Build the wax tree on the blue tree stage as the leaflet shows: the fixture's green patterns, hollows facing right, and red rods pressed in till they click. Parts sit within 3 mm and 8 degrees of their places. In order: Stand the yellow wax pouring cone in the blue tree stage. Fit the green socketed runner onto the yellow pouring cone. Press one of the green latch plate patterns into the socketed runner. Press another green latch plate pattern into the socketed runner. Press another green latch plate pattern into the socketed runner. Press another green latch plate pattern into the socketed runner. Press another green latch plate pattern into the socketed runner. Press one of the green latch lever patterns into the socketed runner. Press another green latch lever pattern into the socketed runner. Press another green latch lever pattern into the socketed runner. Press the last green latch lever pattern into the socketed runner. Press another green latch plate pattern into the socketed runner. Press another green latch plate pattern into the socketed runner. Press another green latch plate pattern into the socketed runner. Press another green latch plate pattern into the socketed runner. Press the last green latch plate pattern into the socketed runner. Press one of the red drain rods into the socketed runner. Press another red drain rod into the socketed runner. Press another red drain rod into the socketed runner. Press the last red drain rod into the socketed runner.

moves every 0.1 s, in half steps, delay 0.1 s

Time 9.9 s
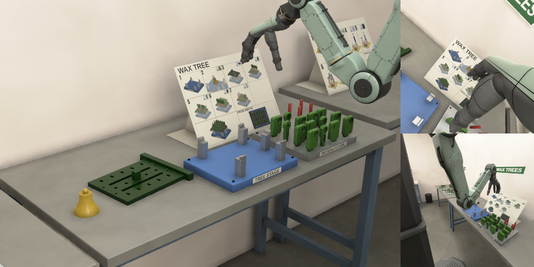C523 R554647759500600500424500565115t519487648i527625649m505626650r484626645e630646702

hold
B500500502
B500500506
B500500512
B500500518
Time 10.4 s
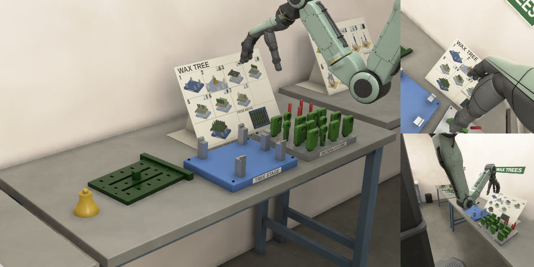C523 R553647757500600500423500564115t519487648i527625649m505626650r484626645e630646702

B500500524
R499500498 B500500529
B500500534
R499500498 B500500539
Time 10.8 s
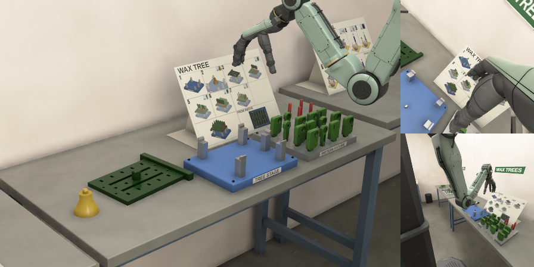C523 R546647747500600500418500558115t519487648i527625649m505626650r484626645e627646699

B500500544
B500500548
B500500552
B500500556
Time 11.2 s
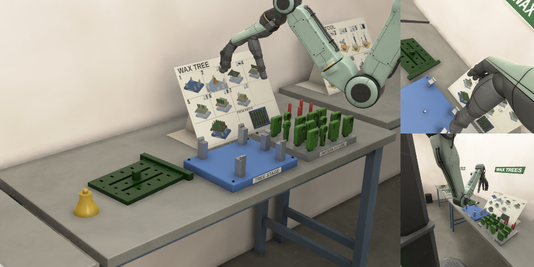C523 R536647729500600500411500546115t519487648i527625649m505626650r484626645e624646692

B500500559
B500500561
R499500498 B500500564
B500500566
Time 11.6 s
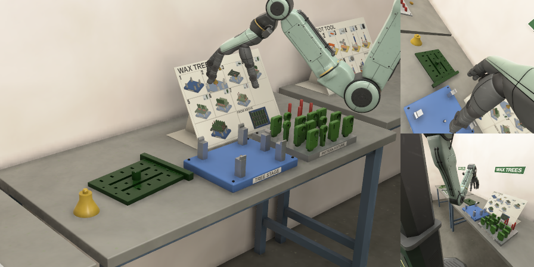C523 R527647703500600500404500528115t519487648i527625649m505626650r484626645e620646683

B500500567
B500500568
B500500568
B500500568
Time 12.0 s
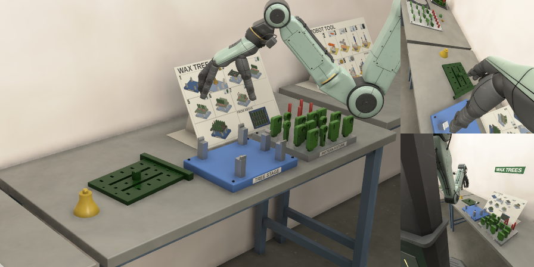C523 R523647671500600500400500508115t519487648i527625649m505626650r484626645e618646672

B500500567
B500500566
B500500564
B500500562
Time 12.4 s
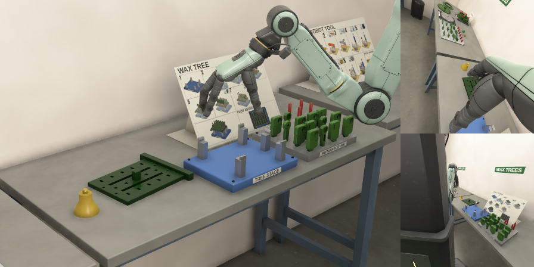C523 R525647640500600500401500487115t519487648i527625649m505626650r484626645e618646661

B500500559
B500500556
B500500552
B500500549
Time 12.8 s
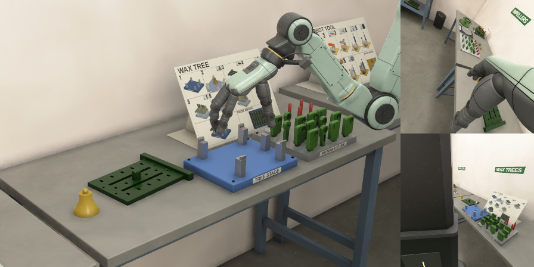C523 R533647614500600500405500469115t519487648i527625649m505626650r484626645e620646651

B500500544
B500500540
R499500503 B500500535
B500500529
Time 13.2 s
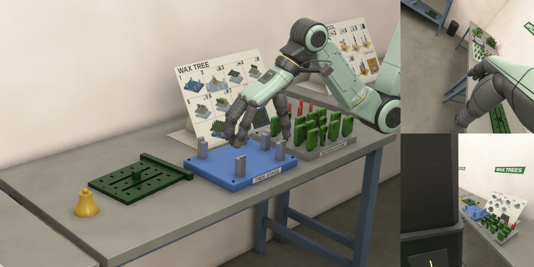C523 R541647596500600500410500457115t519487648i527625649m505626650r484626645e623646644

B500500524
B500500519
B500500513
R499498503 B500500506
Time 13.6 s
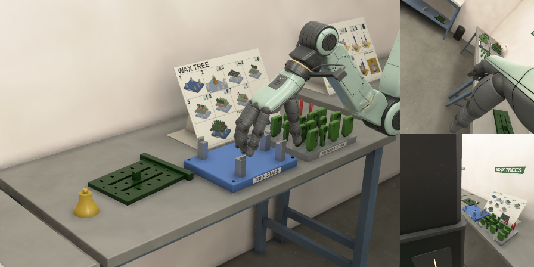C523 R546647588500600500413500451115t519487648i527625649m505626650r484626645e625646640

B502500502
B507500500
B515500499
B524500499
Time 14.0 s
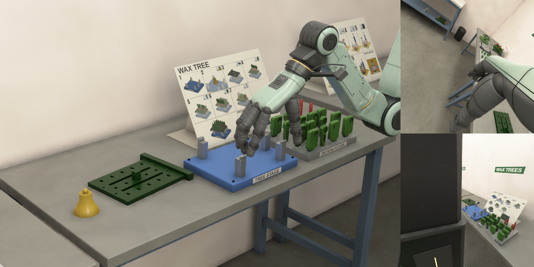C523 R545646586500600500413500450115t519487648i527625649m505626650r484626645e624646639

B533500500
B540500500
B546500500
B551500500
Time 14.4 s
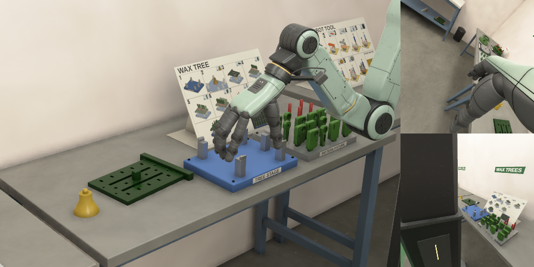C523 R531647578500600500413500450115t519487648i527625649m505626650r484626645e612646632

B555500500
R499502498 B558500500
B560500500
B560500500
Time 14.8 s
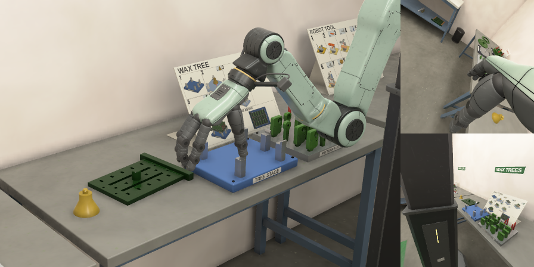C523 R507647564500600500413500450115t519487648i527625649m505626650r484626645e585646617

B559500500
B557500500
B554500500
B549500500
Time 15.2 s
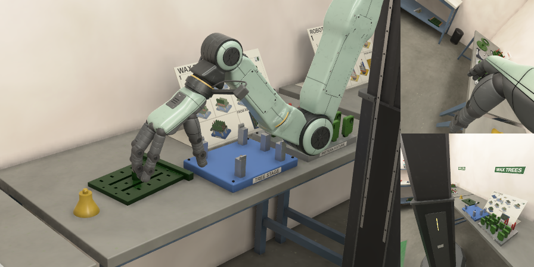C523 R487647553500600500413500450115t519487648i527625649m505626650r484626645e568646607

B543500500
B536500499
B529500499
B521500500
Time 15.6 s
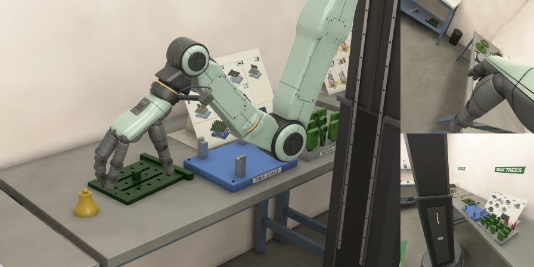C523 R471647544500600500413500450115t519487648i527625649m505626650r484626645e551646597

B512500500
hold
hold
R497502521t500501500i500499500m500499500r500499500
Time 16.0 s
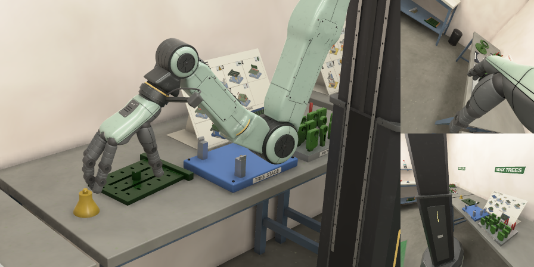C523 R467647542500600500413500450115t519487648i527625649m505626650r484626645e546646594

R482512543500502500500t500504501i500496501m500496500r500496500
R469520567500508500500t500507501i500493501m500493500r500493500
R462526585500512500500t500509501i500491500m500490500r500491500
R463528596500514500500t500510500i500490500m500489500r500490500
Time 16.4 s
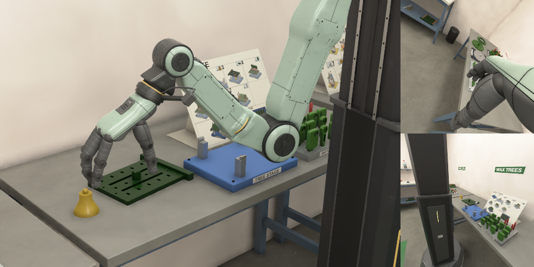C523 R461651556500600500411500455104t520495649i527617650m505618650r484619645e547648600

R463526598500516500500t500510500i500491500m500489500r500489500
R463526596500518500500t500510500i500490500m500490500r500489500
R461528597501520502500t500511500i500490500m500490500r500489500
R461528597503518501500t500511500i500489500m500489500r500490500
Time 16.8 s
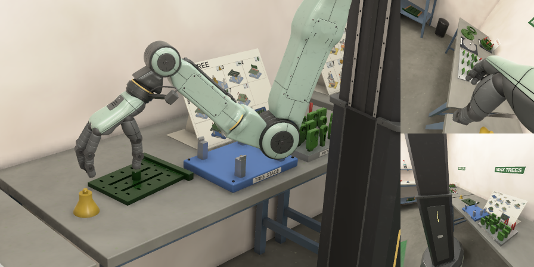C523 R454656575501600499406500465081t520506649i527605650m505606650r484606645e548648605

R461528597503518501500t500510500i500489500m500489500r500490500
R461526597501518502500t500508500i500495500m500495500r500495500
R461526597503518501500t500503500i500496500m500496500r500495500
R460526595503518501500t500502500
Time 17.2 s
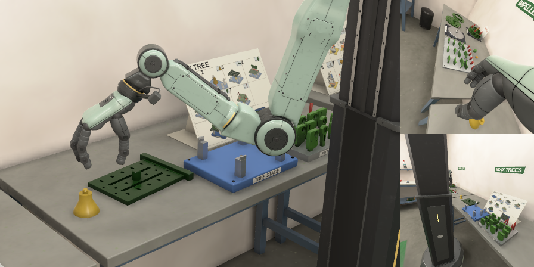C523 R445662597500600499402500478058t520518649i527595650m505595650r484596645e548648611

R460528595501518502500i500498500
R461528597501518502500t500508499i500494499m500497499
R461526597503518501500t499500500i500499500m500499500
R461526597503518501500t500499500i500501500
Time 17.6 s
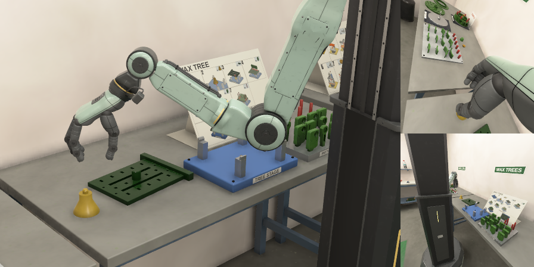C523 R437668619500600499400500492050t520522648i527590650m505592649r484593645e544647616

R460528595503518501500
R462526590501514502500
R467522581501512502500
R474516564
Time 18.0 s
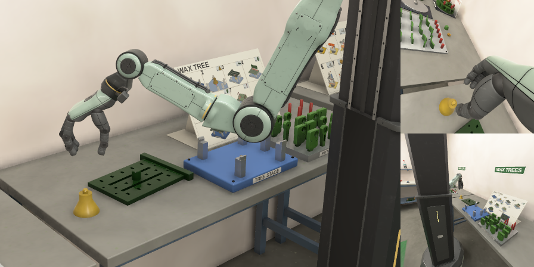C523 R427675642500600499400500505054t520519649i527592650m505593650r484593645e536644623

R481510544
R488506523
hold
hold
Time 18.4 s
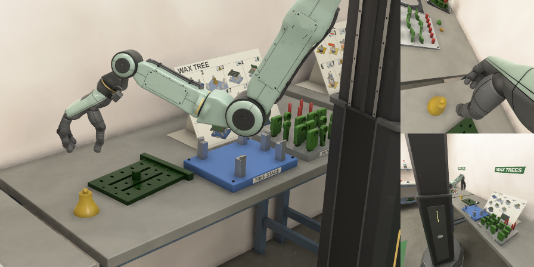C523 R425677648500600499400500506054t520519649i527592650m505593650r484593645e534642626

hold
hold
hold
R499500498
hold
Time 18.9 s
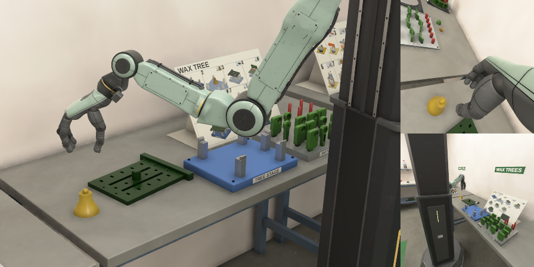C523 R425677648500600500400500506054t520519649i527592650m505593650r484593645e534643625

hold
hold
R500512491500504500500
R502528479500510500500
R502546475500520500500
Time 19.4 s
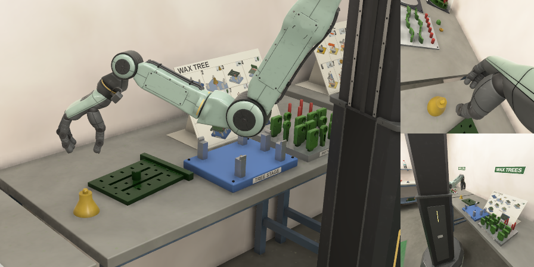C523 R425678647500600500400500507054t520519649i527592650m505593650r484593645e534643625

R503556477500528500500
R503564483500530500500
R500562491503530501500
R500554496503522501500
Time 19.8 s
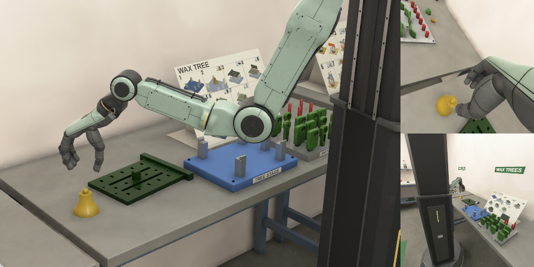C523 R425690642500600499403500526054t520519649i527592650m505593650r484593645e538645621

R501540497500510500500
R500522500500504500500
hold
hold
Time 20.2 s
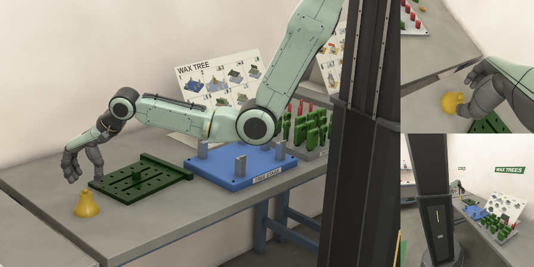C523 R425699642500600500407500536054t520519649i527592650m505593650r484593645e539645619

hold
R502524499
R502546499
R502550499
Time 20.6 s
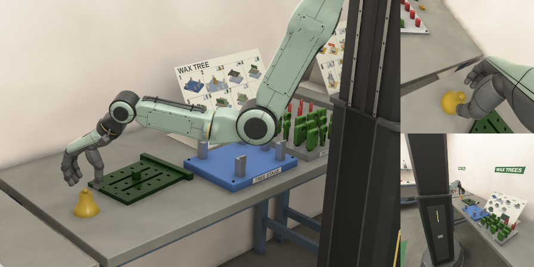C523 R425703642500600500407500536054t520519649i527592650m505593650r484593645e539645619

R500540500
R500522500
hold
hold
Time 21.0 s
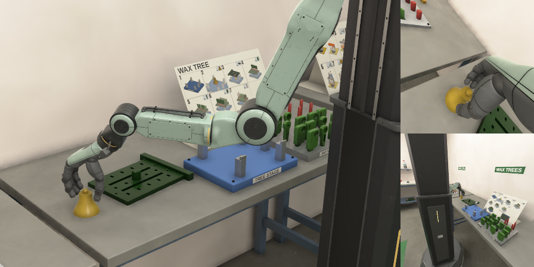C523 R425709642500600500407500536054t520519649i527592650m505593650r484593645e539645619

Rt500502500i500498500m500498500r500498500
Rt500505500i500495500m500495500r500495500
Rm500495500r500495500
Rt500505500i500495500m500495500r500495500
Rt500504500i500495500m500495500r500495500
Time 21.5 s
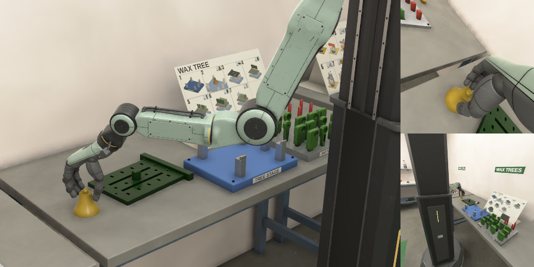C523 R425709642500600500407500536045t520524649i527588650m505588650r484589646e539645619

Rt500504500i500495500m500495500r500495500
Rt500504500i500495500m500495500r500495500
Rt500504500i500495500m500495500r500495500
Rt500504500i500495500m500495500r500495500
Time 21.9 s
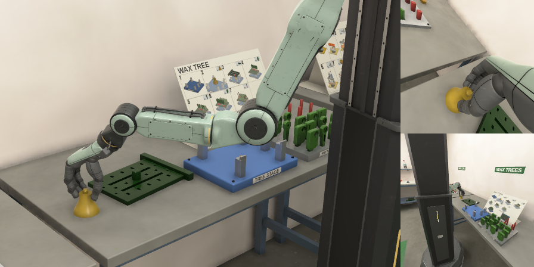C523 R425709642500600500407500536034t520528649i527582650m505581650r484582645e539645619

Rt500505500i501500500m500495500r500495500
Rt500501500i500499500m500499500r500495500
Rt500507498i500495499m500499499r500496500
Rt501513497i499491498m500497498r500497500
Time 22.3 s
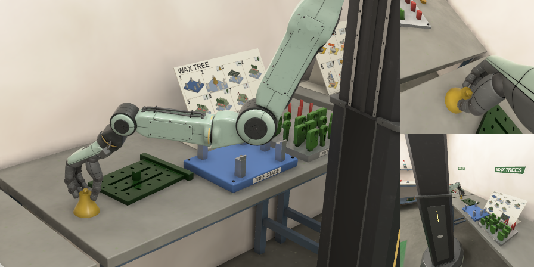C523 R425709642500600500407500536031t520530649i527580650m505579650r484576646e539645619

hold
R503498501t501513497i500492498m500495499r500498500
R506482504t501513497i500491498r500499500
R513468509t501514497
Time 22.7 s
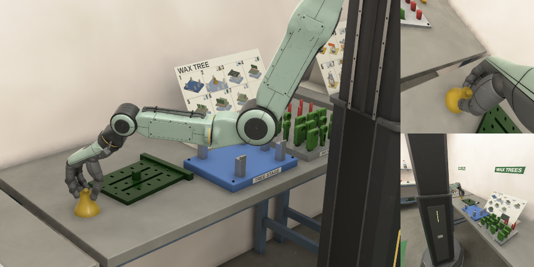C523 R426709642500600500407500536028t520531649i527579650m505578650r484573646e540645619

R533464524m500495498
R558468540500502500500t501516496i499490497
R575474549t501517496i499489497m500494498
R582482555500504500500
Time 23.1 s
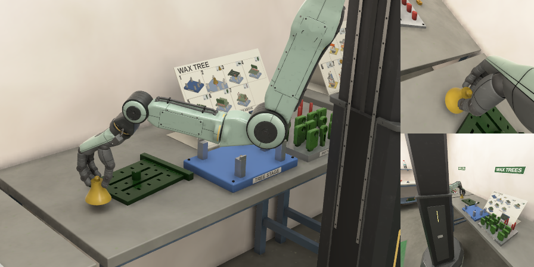C523 R435702648500600500407499537028t520532649i527579650m505578650r484573645e546648619

R586488558
R584490558499504498500
R584490558499504498500
R586490558499504498500
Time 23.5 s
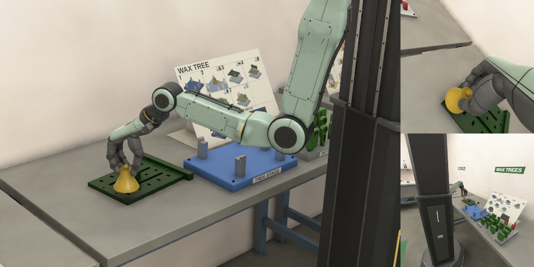C523 R454699661499600500408499540028t520532649i527579650m504578650r484573645e560651619

R586492559501504497500
R586492559502504499500
R586492558500504500500
R584490558499504498500
